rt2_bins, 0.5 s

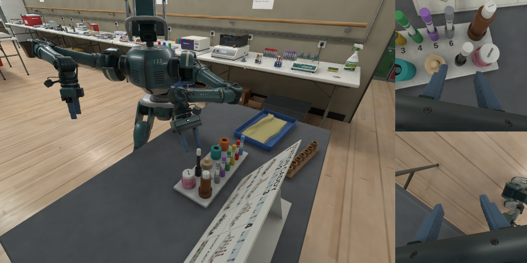R 428 -243 913, 18 0 -98, -92 -35 -17, 60. L 543 293 861, 42 33 -85, 61 -79 -1, 44. Base. Camera 1152 364 1333, -84 -7 -55, -9 100 1

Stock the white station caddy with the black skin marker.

0 128 128 128 128 128 128 116 97 113 140 126 130 129 113 128 128 128
